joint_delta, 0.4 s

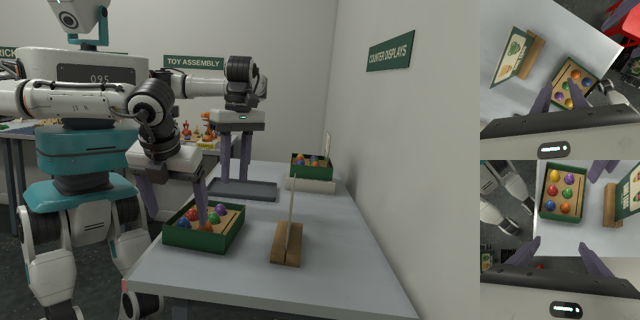R joints 87 6 -84 48 109 -90 -83, 535 16 921, -25 34 -91, 82 57 -1, 100. L joints 92 41 -83 94 92 -98 41, 490 203 961, 0 -1 -100, -21 -98 1, 40. Torso joints 337. Base. Camera 1097 -320 1200, -73 65 -24, 65 76 5

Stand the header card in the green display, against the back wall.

R502504495507501507504500 L544493488397515475230500 B500500500
